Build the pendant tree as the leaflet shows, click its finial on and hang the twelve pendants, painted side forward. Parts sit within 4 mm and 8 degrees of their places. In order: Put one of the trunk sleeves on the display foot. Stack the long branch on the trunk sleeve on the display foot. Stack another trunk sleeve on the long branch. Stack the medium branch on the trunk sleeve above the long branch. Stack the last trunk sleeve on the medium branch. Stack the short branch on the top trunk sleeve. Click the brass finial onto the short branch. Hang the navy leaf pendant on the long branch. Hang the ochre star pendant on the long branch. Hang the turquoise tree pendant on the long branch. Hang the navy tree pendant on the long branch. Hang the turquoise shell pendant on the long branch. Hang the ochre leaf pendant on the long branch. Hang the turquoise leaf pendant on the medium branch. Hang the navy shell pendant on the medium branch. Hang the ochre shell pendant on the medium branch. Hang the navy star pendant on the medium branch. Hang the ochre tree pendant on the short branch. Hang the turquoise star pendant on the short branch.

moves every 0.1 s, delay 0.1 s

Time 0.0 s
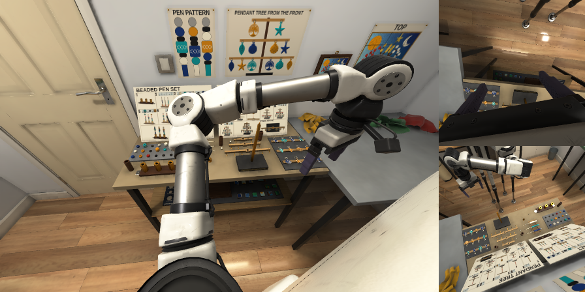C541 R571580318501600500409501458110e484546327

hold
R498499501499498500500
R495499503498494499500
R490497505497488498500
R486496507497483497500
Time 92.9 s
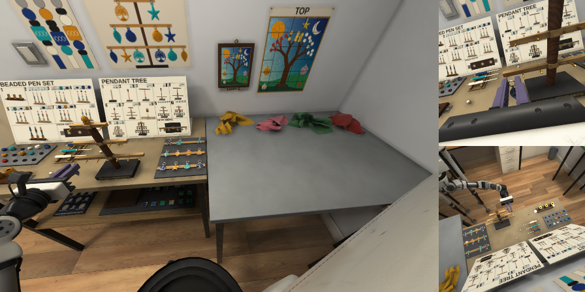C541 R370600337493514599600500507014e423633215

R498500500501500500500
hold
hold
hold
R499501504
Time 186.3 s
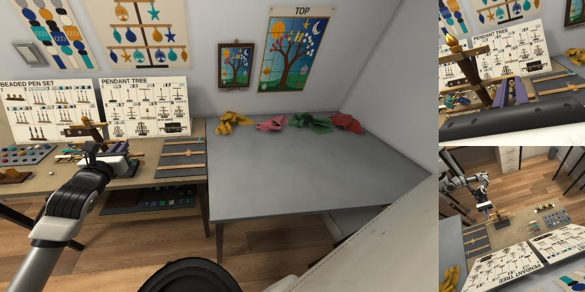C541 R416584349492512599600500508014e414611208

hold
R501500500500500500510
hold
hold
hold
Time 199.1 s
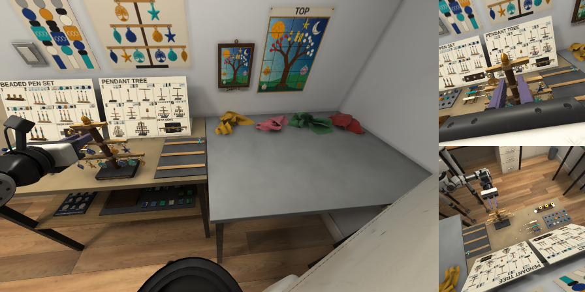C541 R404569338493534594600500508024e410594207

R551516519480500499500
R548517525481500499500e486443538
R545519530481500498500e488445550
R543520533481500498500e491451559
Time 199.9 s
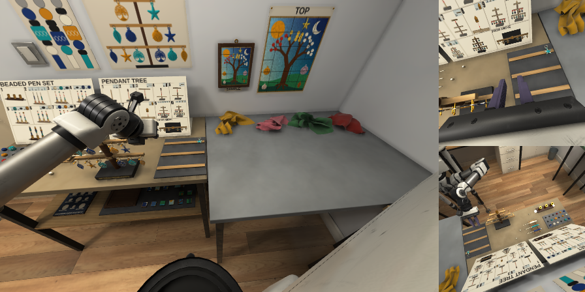C541 R442584362495578562600500508024e405555250

R534523538483500499500
R533524539483500499500
R532526539483500498500
R531526538482500498500
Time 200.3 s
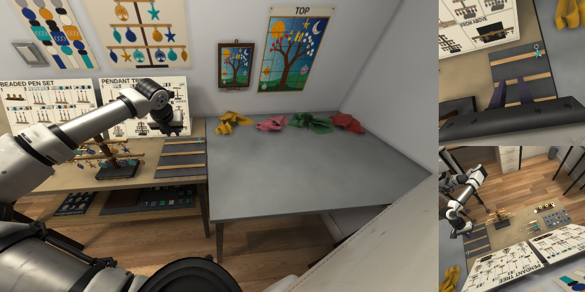C541 R457594378497592540600500508024e414551281

R531527537481500499500
R531528537482501499500
R528527533484500498500
R524523527486500498500
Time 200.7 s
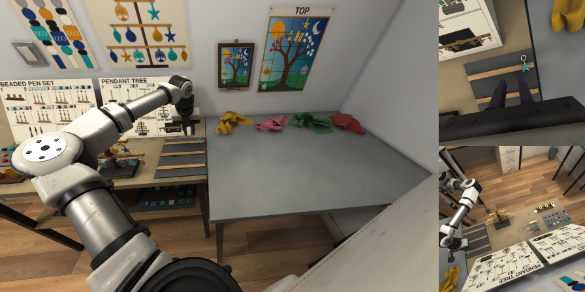C541 R468604391498599517600500508024e427554302

R517516519490500499500
R511511512494500500500
R504505506
hold
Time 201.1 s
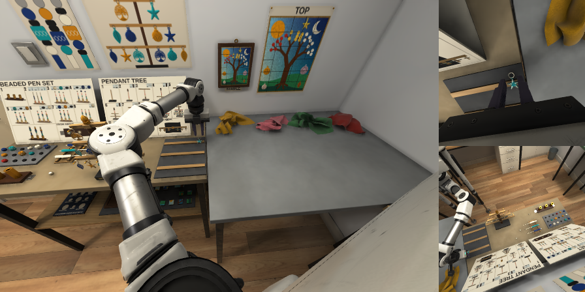C541 R476612400500600500600500508024e442560317

R500500500500500500500
hold
hold
R499504500
R497508500
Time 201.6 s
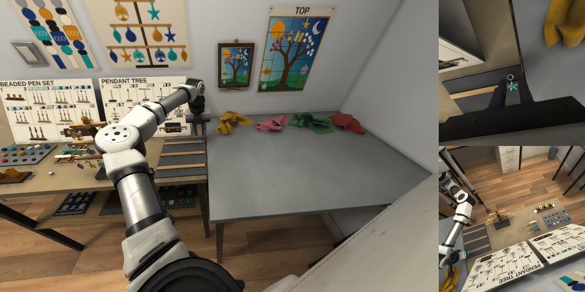C541 R477612400500600500600500508024e442560317

R497514500
R498516500
R499514499
R500510499
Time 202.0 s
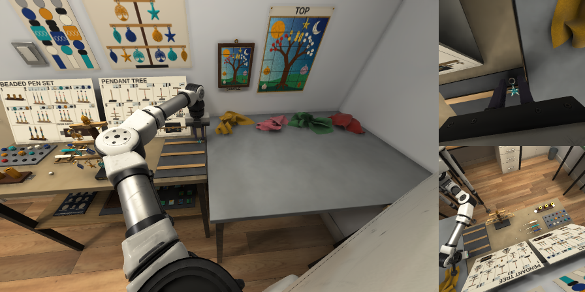C541 R476618400500600500600500508024e441562317

R500505500
hold
hold
R500500500500500500476
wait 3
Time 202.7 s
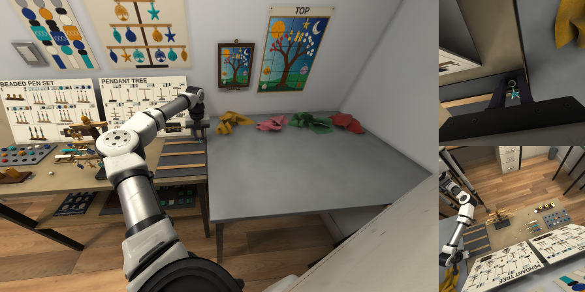C541 R476620400500600500600500508024e440563317

hold
hold
hold
hold
R500493500
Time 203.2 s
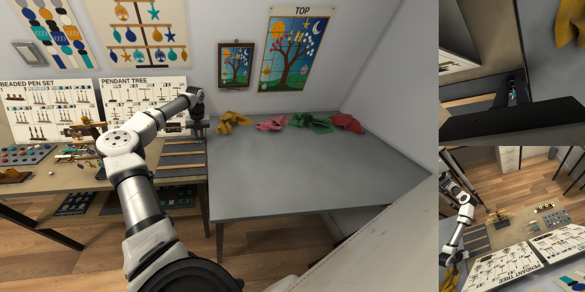C541 R476620400500600500600500508014e440563317

R499485499501500500500
R493477492506500500500
R486473484511500501500
R480471476516500501500
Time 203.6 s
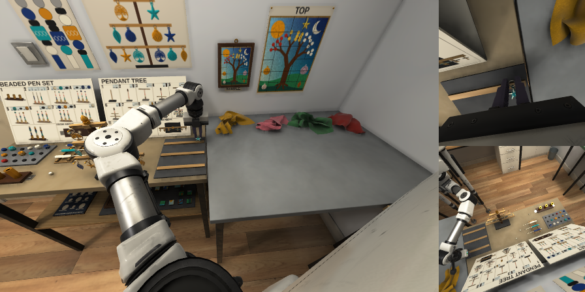C541 R473612397499600508600500508014e434558310

R477473472518500501500
R474475469518500501500e459488442
R473475467518500502500e463492439
R472475465519500502500
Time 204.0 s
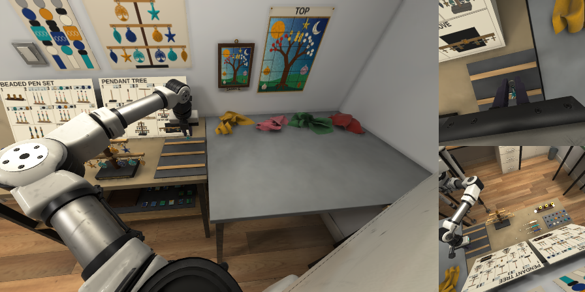C541 R462601385497594535600500508014e417552287

R471476464519501501500
R469476463518501501500
R468477463518500501500
R468478464518500502500
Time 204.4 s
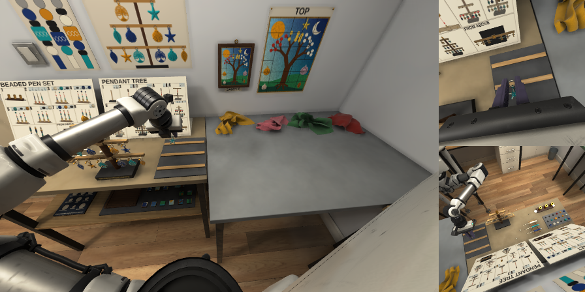C541 R449591369496581559600500508014e406554257

R468478464519500502500
R468478465519500501500
R467479466518500501500
R467480469518500502500
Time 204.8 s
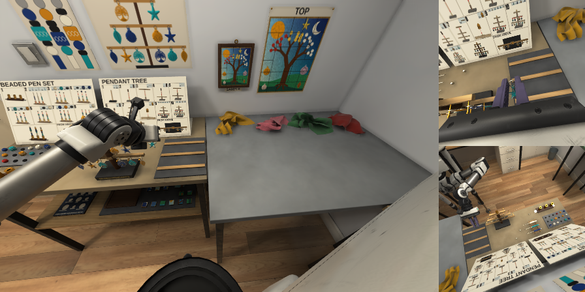C541 R435581355494562578600500508014e404565227

R467480471519500502500
R467480474519500501500
R466480477519500501500
R466481482519500501500
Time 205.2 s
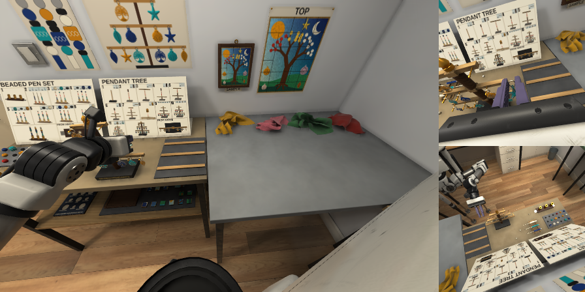C541 R423574344493541591600500508014e408579211

R468483487518500502500
R475486494515500502500
R481490499512500501500
R488494501508500500500
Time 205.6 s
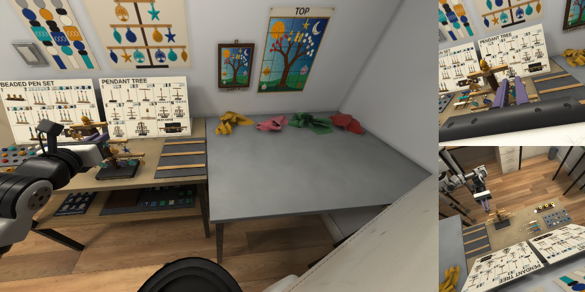C541 R410567340493517598600500508014e413599202

R492496501505500500500
R497498501
hold
hold
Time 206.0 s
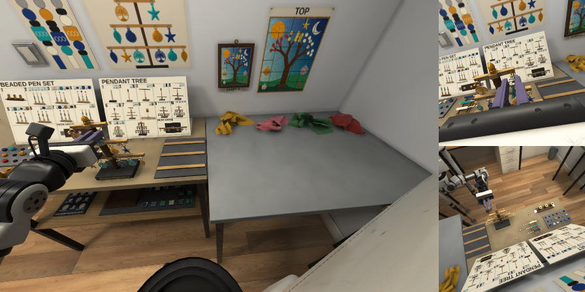C541 R408566340493513599600500508014e414602203

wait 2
R500499503
R500498507
R499497511
R498497514
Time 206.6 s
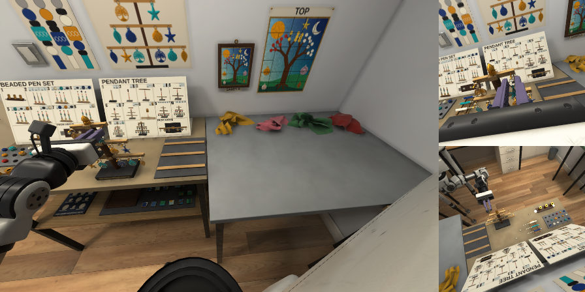C541 R408565343493513599600500507014e412600205

R498499514
R500501513
R499502509
R500502505
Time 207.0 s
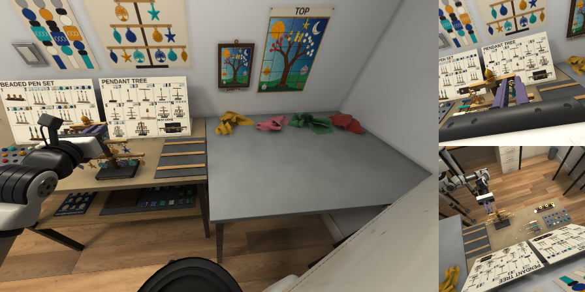C541 R408565348493513599600500507014e410600210

hold
hold
R500500500
hold
R500500500500500500510
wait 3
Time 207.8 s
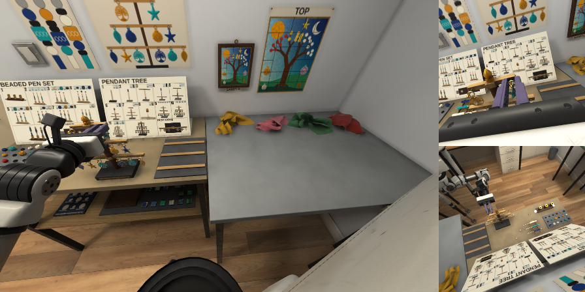C541 R408565348493513599600500508014e410600210

hold
hold
hold
hold
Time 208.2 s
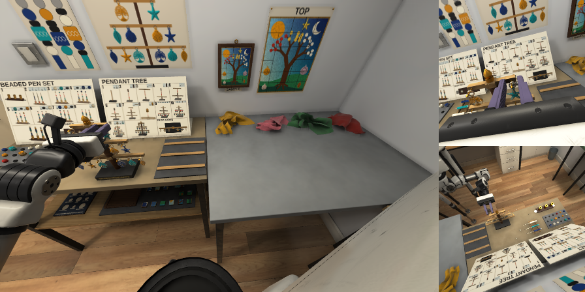C541 R408565348493513599600500508024e410600210

hold
hold
hold
hold
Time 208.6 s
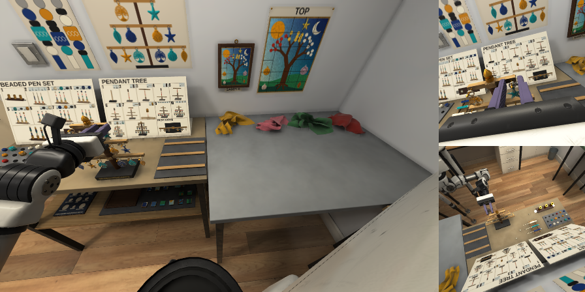C541 R408565348493513599600500508024e410600210

hold
hold
hold
hold
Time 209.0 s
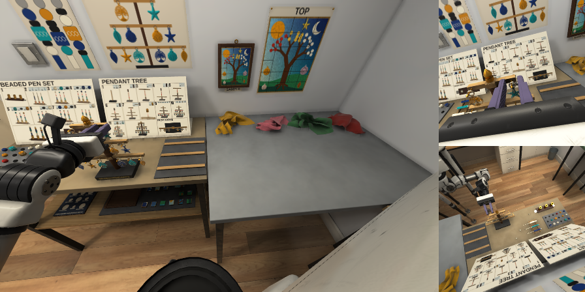C541 R408565348493513599600500508024e410600210

hold
hold
R500499493
R501498484500500500540
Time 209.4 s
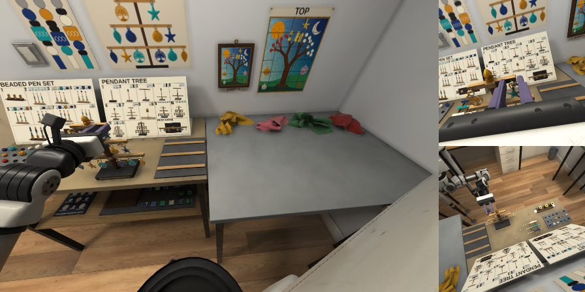C541 R408565348493513599600500507024e410600210

R502497469500499500540
R504496457500500500540e522504462
R504496453500500500540e526506460
R504495456500500500540e526509465
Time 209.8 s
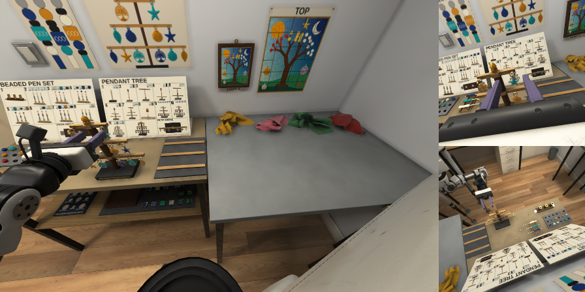C541 R409564334492512599600500508053e415601200

R503497468500500500540e520509477
R502498479500501500536e514507485
R501500491e506503494
R500500497e502501498
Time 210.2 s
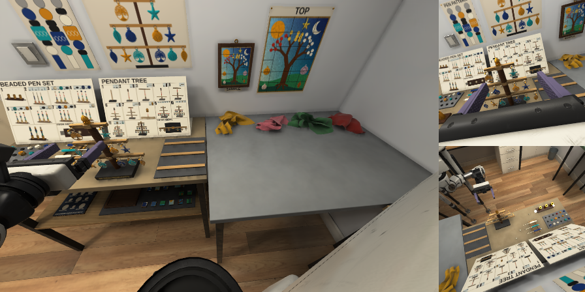C541 R410563322492512599600500508110e424605188

Re500500500
hold
hold
hold
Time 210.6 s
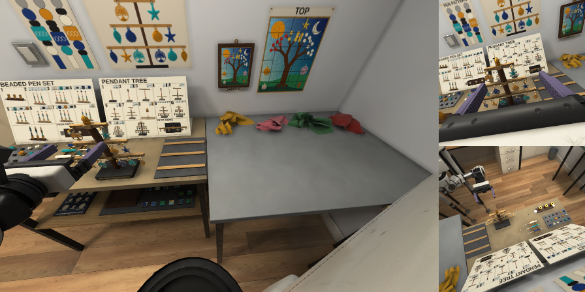C541 R409563322492512599600500508110e424605188

hold
hold
hold
hold
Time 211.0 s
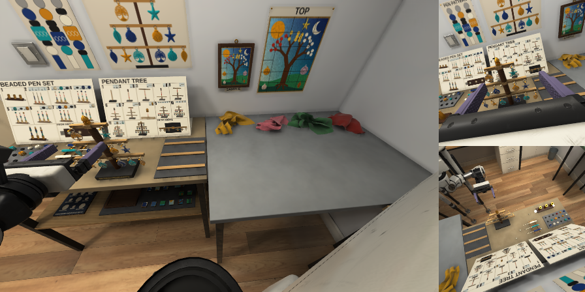C541 R409563322492512599600500508110e424605188

hold
hold
hold
hold
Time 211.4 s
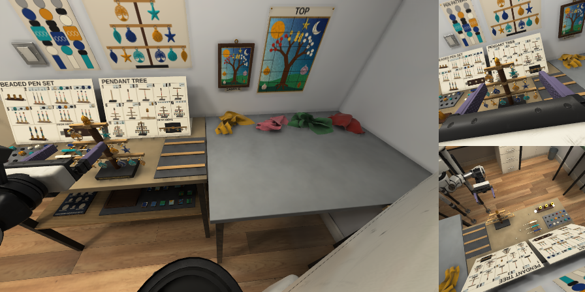C541 R409563322492512599600500508110e424605188

done
